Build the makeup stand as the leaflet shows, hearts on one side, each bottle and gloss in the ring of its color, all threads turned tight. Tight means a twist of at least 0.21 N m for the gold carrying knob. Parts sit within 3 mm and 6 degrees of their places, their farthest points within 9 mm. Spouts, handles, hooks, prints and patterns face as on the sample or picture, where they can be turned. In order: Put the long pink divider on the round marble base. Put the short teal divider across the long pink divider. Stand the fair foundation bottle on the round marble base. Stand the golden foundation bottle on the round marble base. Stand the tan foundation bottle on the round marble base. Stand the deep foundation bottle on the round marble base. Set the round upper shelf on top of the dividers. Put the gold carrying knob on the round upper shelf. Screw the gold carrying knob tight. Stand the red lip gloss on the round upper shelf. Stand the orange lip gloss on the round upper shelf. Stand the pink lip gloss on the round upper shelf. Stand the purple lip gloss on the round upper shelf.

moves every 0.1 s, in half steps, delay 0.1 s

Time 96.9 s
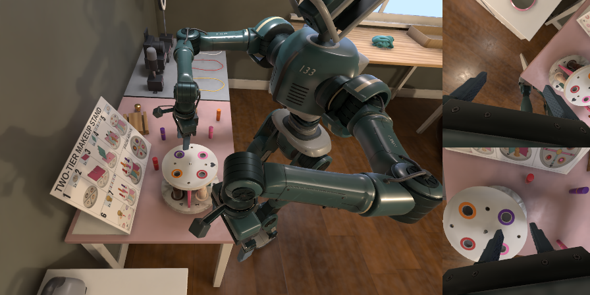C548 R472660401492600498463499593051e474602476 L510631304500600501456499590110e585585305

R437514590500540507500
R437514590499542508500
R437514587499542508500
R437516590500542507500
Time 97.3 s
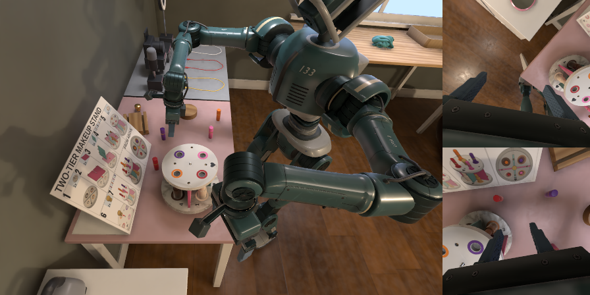C548 R459663420487599500492499600051e475603494 L510631304500600501456499590110e585585305

R437516590501542509500
R438516592501542509500
R438514592501542509500e516498546
R438514589504542509500e513496535
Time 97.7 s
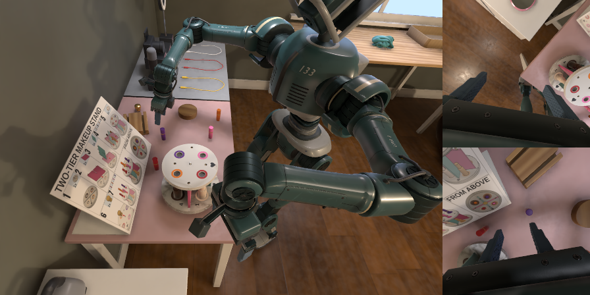C548 R445666439482598505524499597051e478604507 L510631304500600501456499590110e585585305

R437514590504542509500e513500532
R438514592503540508500e512506526
R439514590505538506500e510504520
R441516592505536506500e507500517
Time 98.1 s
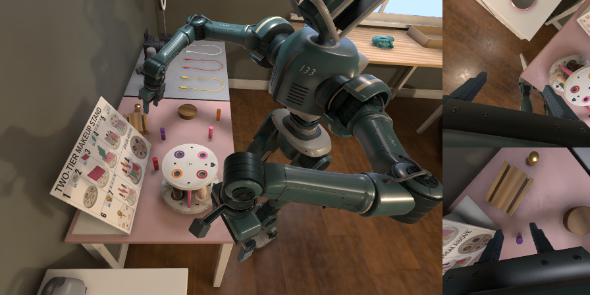C548 R432669459479597513552500585051e481604515 L510631304500600501456499590110e585585305

R439514590505534506500 Le503500500
R438514592505534506500
R439516590505530506500
R443530588505526504500
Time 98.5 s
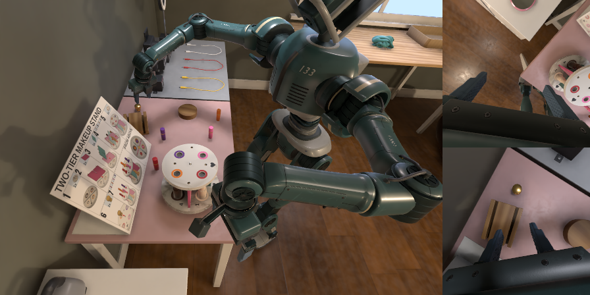C548 R420672476480596521571500571051e482604517 L510631304500600501456499590110e585585305

R446538579505524504500
R455556564504520502500
R471566545502516503500
R485558523
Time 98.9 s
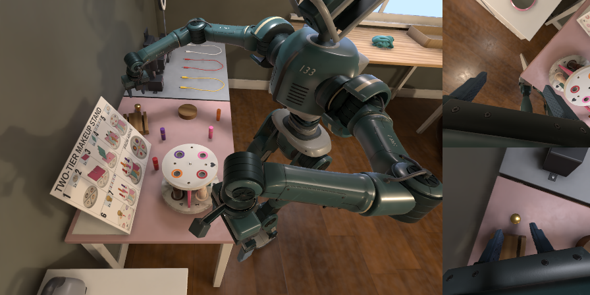C548 R408679494482594528583500555051e481608513 L510631304500600501456499590110e585585305

R495542506501504502500
R499520498
R502508499
hold
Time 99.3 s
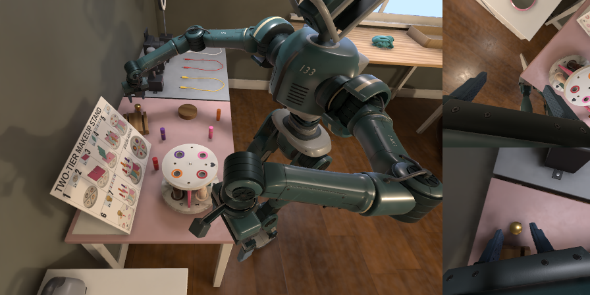C548 R405690499483594530587500550051e480613508 L510631304500600501456499590110e585585305

hold
R494514499
R490530500
R493544500
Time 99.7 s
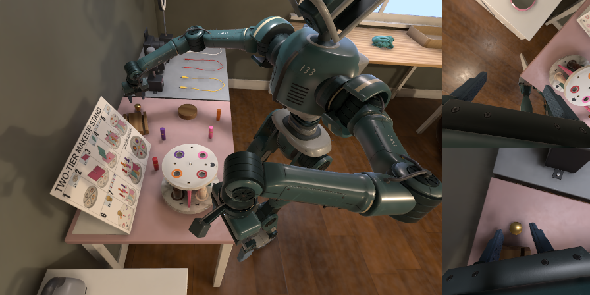C548 R405692499483594530587500550051e480614507 L510631304500600501456499590110e585585305

R498548501
R500542500
R499530498
R500516500
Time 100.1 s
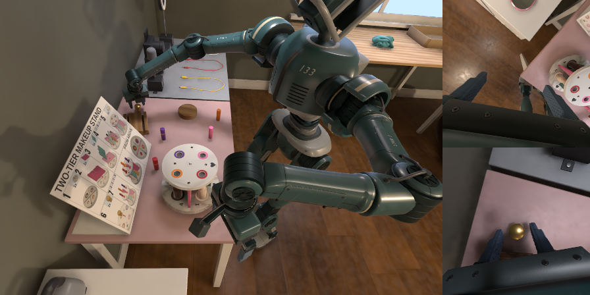C548 R404701499483594530587500550051e479620502 L510631304500600501456499590110e585585305

hold
hold
R500500500500500500460
R500500500500500500460
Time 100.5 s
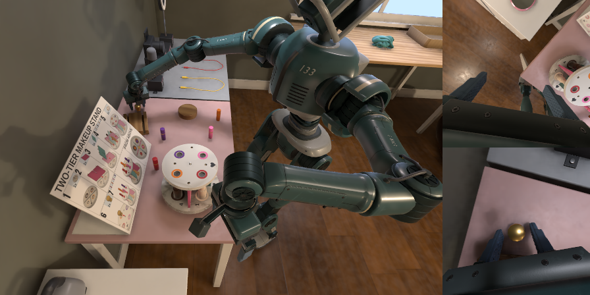C548 R404703499483594530587500550051e479621500 L510631304500600501456499590110e585585305

R500500500500500500460
R500500500500500500463
hold
hold
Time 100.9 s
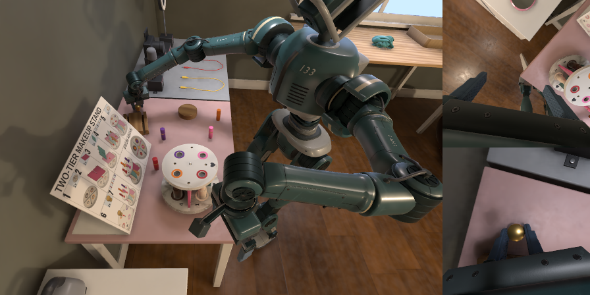C548 R404703499483594530587500550031e479621500 L510631304500600501456499590110e585585305

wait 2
R499480498500498500500
R503458493500496500500
R514436478500490500500
R528426457500484500500
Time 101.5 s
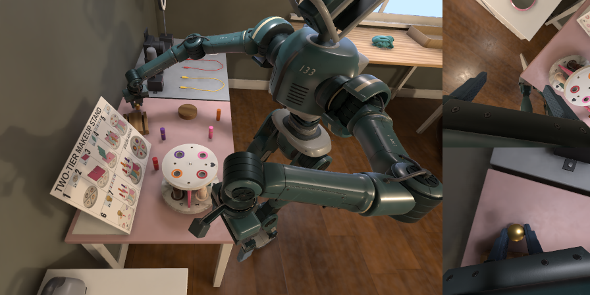C548 R404699498482594529586500551030e479618503 L510631304500600501456499590110e585585305

R542430438500478500500
R551446424499476498500
R556458413499472498500
R556466410500468500500
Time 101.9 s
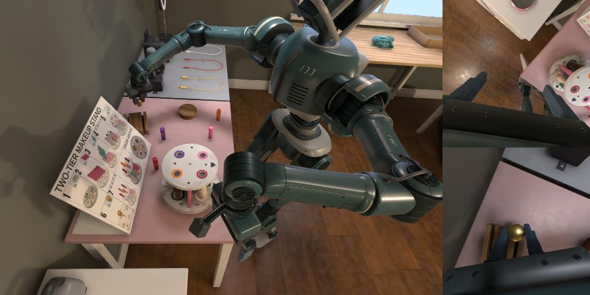C548 R412685486478594526577500563030e481610514 L510631304500600501456499590110e585585305

R556470410500466500500
R558470406499464498500
R558468406499462498500
R558470409500460497500e491484484
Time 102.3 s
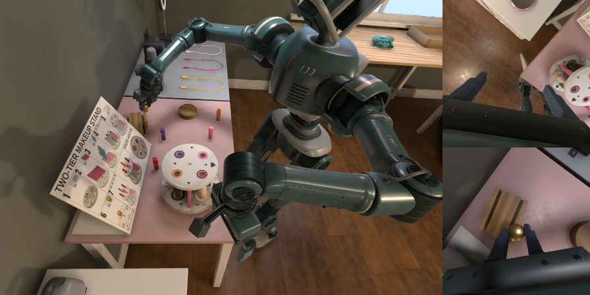C548 R424677467472594520559500581030e481607515 L510631304500600501456499590110e585585305

R559470408500458500500
R558470409500458500500
R559470408499458498500
R559470408499458498500
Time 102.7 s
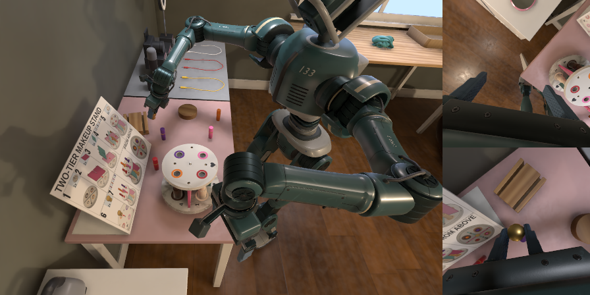C548 R436672450467594512536500593030e479604510 L510631304500600501456499590110e585585305

R558470409500460500500
R558470409500460500500e485486449
R561470410500460500500e486484443
R561472410499462498500e488486442
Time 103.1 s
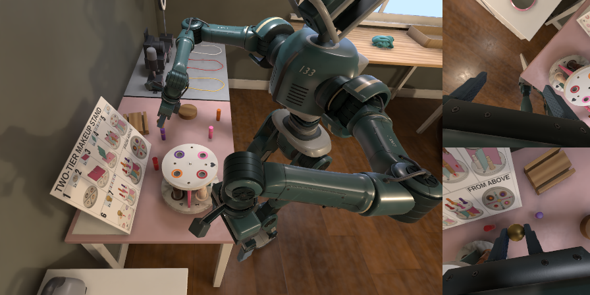C548 R450664428465594501502500600030e476602501 L510631304500600501456499590110e585585305

R561472410499462498500e490488431
R559470411500464500500
R561468410500468500500
R561470410500470500500
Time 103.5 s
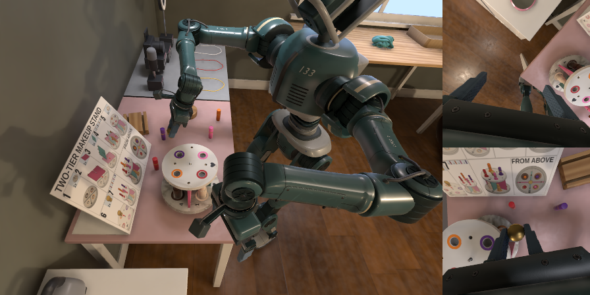C548 R463658408467594491474500597030e474599487 L510631304500600501456499590110e585585305

R561474410500474500500
R559478411500478500500
R549490425499482498500 L500500500
R540504442499488498500
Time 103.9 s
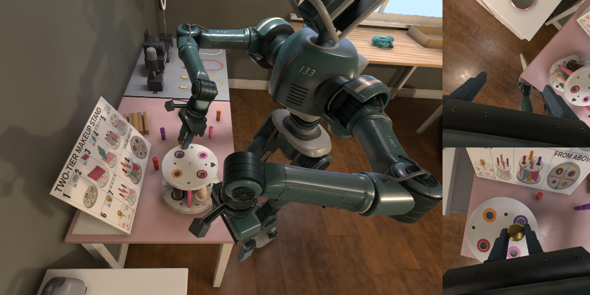C548 R476653389469594486456499590030e475598469 L510631304500600501456499590110e585585305

R522520469498494501500
R507526490e502506489
R502518499
hold
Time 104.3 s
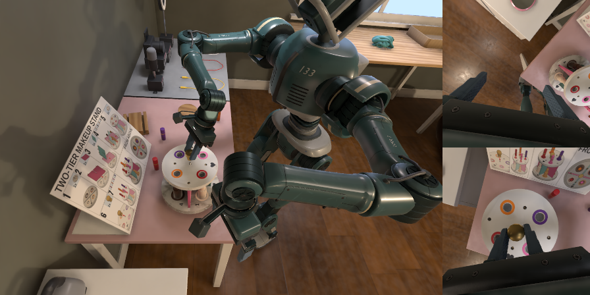C548 R481655381470594483450499587030e477599462 L510631304500600501456499590110e585585305

hold
hold
R500514503
R499526506
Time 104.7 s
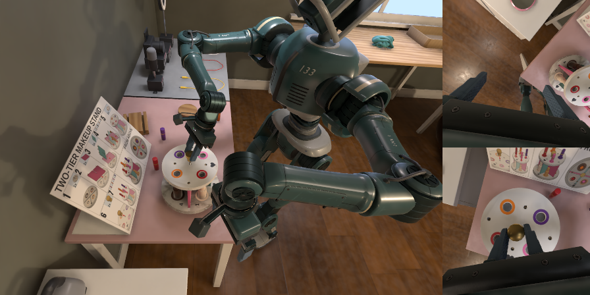C548 R481656381470594483450500587030e477599461 L510631304500600501456499590110e585585305

R501522504
hold
R500500500
R500500500
hold
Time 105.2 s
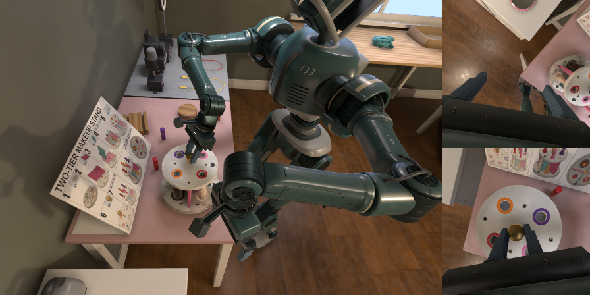C548 R481660382470594483450500587030e477601462 L510631304500600501456499590110e585585305

R500506500
R499510498
R499514498
R500512500
hold
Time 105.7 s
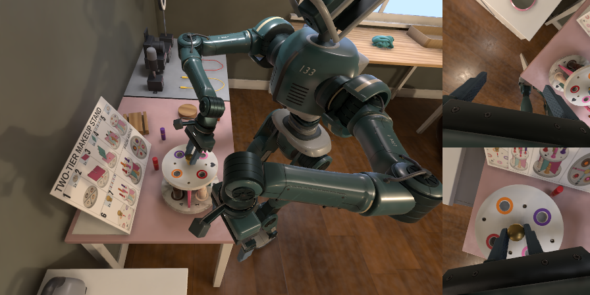C548 R481662382470594483450500587030e477602462 L510631304500600501456499590110e585585305

hold
R500502500499498498516
hold
R500500500500500500500
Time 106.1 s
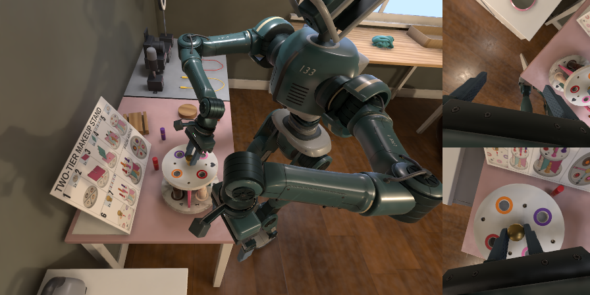C548 R481663382470594483450500587034e477603462 L510631304500600501456499590110e585585305

hold
R500500500502498499500
R500502497502480496500
R500502497504460495500
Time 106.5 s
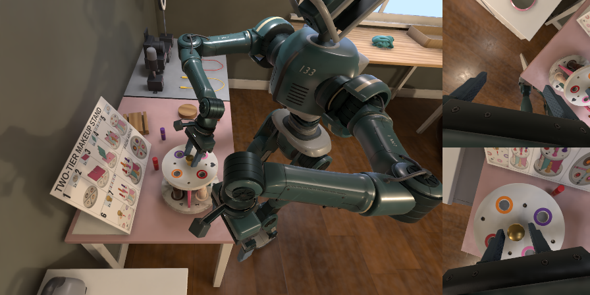C548 R481663382470594483450500587046e477603462 L510631304500600501456499590110e585585305

R502502499507438493500
R503502498510422490500
R503502498511416492500
R504502499513414493500
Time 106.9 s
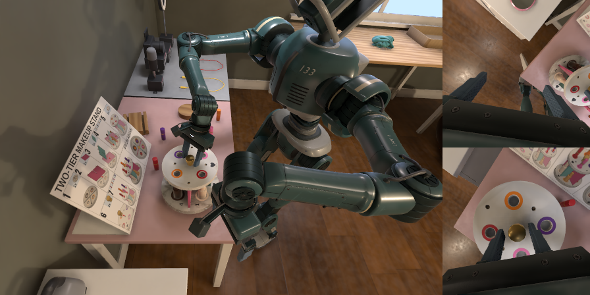C548 R482663381484596478419500558046e476603466 L510631304500600501456499590110e585585305

R504502502513414498500
R504502502513414498500
R501500502514414499500
R500500503514414502500
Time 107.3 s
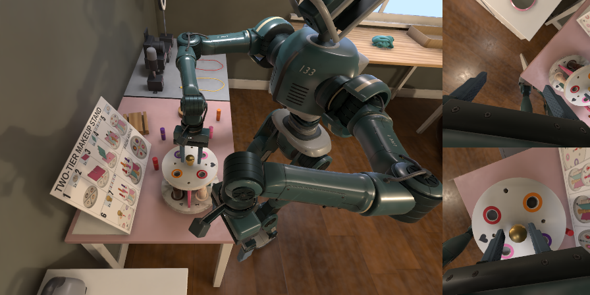C548 R482664381500598482400500499046e476603465 L510631304500600501456499590110e585585305

R500500503514414505500
R498502504512416506500
R497502502511414509500
R496500501510420510500
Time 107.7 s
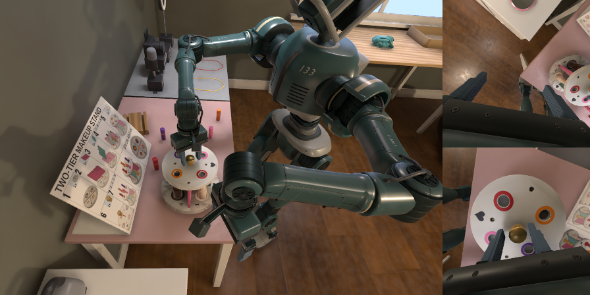C548 R482664382505600493420500440046e477602459 L510631304500600501456499590110e585585305

R496500501506436508500
R496500501504454505500
R497500500502476503500
R500500500501492502500
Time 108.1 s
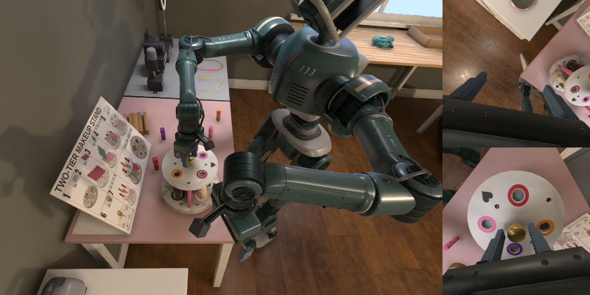C548 R482664382501600499453500412046e478601456 L510631304500600501456499590110e585585305

hold
hold
R499500498500500500488
R500500497
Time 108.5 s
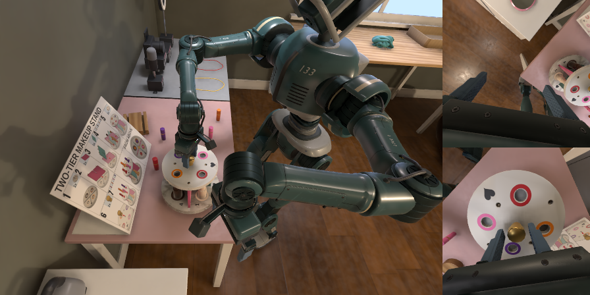C548 R481664382500600500460500409046e478601456 L510631304500600501456499590110e585585305

hold
hold
hold
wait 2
R500500500500520500466
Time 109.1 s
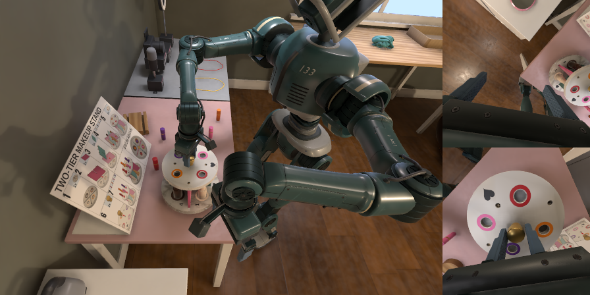C548 R482664382500600500460500408034e479601456 L510631304500600501456499590110e585585305

R500500500500544500500
R500500500498572501500
R500500500498594501500
R500500500498606501500
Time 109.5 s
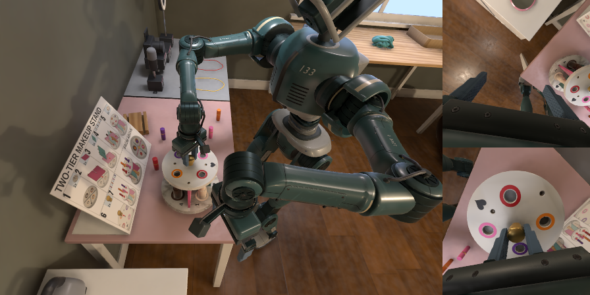C548 R482664382500600500435500424030e479601456 L510631304500600501456499590110e585585305

R500500500498608501500
R499500498498606501500e500494503
R499500498498608501500
R499500498500606503500
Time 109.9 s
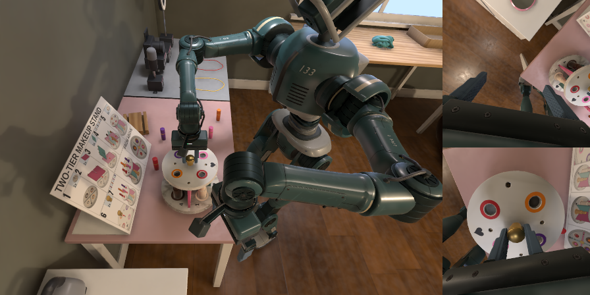C548 R482664382501600500400501503030e479601456 L510631304500600501456499590110e585585305

R499500498500606503500
R499500498500608503500
R499500498500608503500
R499500498500608503500
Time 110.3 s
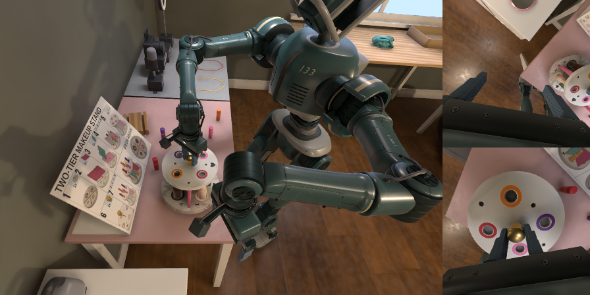C548 R482664382501600500431500572030e479601455 L510631304500600501456499590110e585585305

R497500500500608503500
R498500501500608503500
R498500501500608503500
R498500501500608503500e500492500
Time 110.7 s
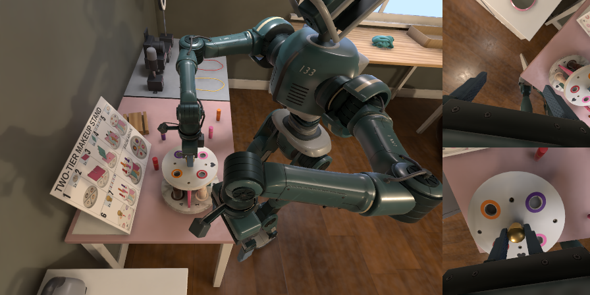C548 R482664382501600500492500600030e479601456 L510631304500600501456499590110e585585305

R498500501500608503500
R498500501498608501500
R498500501498604501500
R500500500498584501500
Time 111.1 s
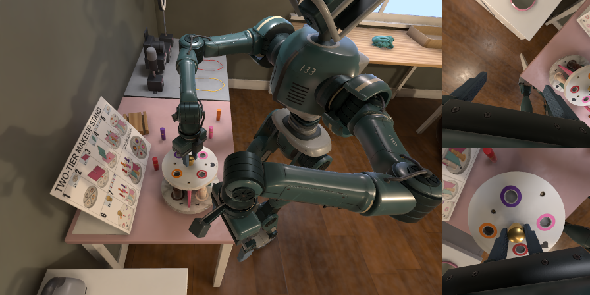C548 R482664382500600500573500569030e479600456 L510631304500600501456499590110e585584305

R499500498500556500500
R499500498501530502500
hold
hold
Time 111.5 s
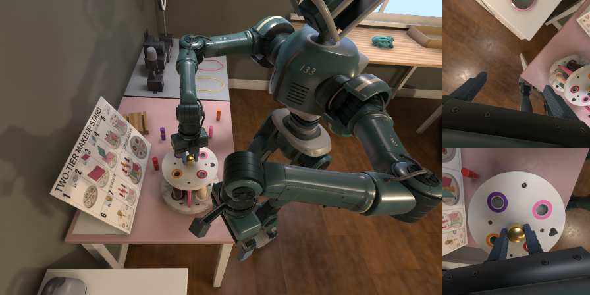C548 R482664382500600501592500539030e479600455 L510631304500600501456499590110e585584305

R500500500498500501500
hold
hold
R500500500500480500510
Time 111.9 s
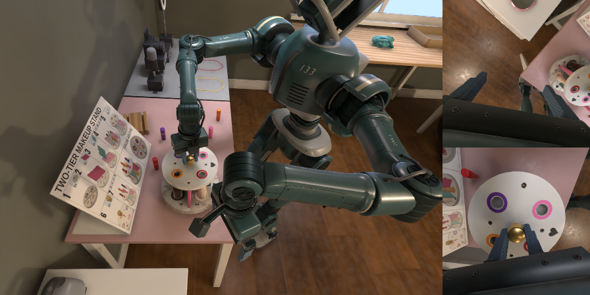C548 R482664382500600500592500538030e479600456 L510631304500600501456499590110e585584305

R500500500500456500500
R500500500500428500500
R500500500500404500500
R500500500500394500500
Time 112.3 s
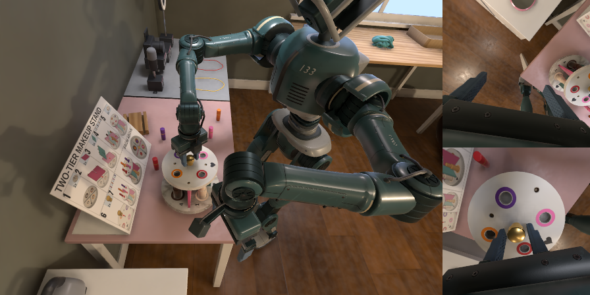C548 R482664382500600500571500571040e479600455 L510631304500600501456499590110e585584305

R500500500500390500500
R500500500502392499500
R500500500502390499500
R500500500500392500500
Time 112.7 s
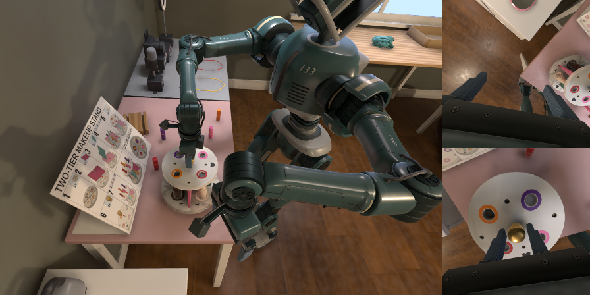C548 R482664382500600500498500600040e479601456 L510631304500600501456499590110e585584305

R500500500500392500500
R500500500502390499500
R500500500502392499500
R500500500500390500500
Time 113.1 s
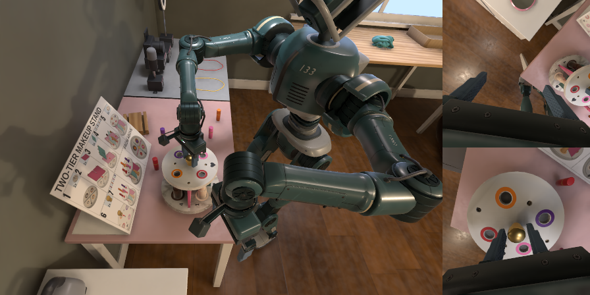C548 R482664382500600500427500569040e479601456 L510631304500600501456499590110e585584305

R500500500500390500500
R500500500502390499500
R500500500502394499500
R500500500502392499500
